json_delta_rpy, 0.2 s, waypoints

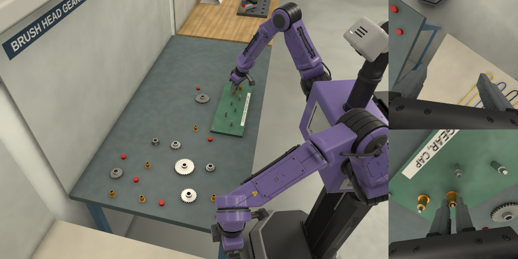R 330 -583 54, 18 -19 -97, 74 68 0, 15. L 514 365 241, 0 0 -100, -7 100 0, 94. Base. Camera 618 713 1063, -4 -70 -71, -100 6 -1

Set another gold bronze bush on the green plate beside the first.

{"right": {"position": {"x": -1.0, "y": 0.0, "z": -6.8}, "grip": 0.00}, "left": {"position": {"x": 0.0, "y": 0.1, "z": 0.0}}}
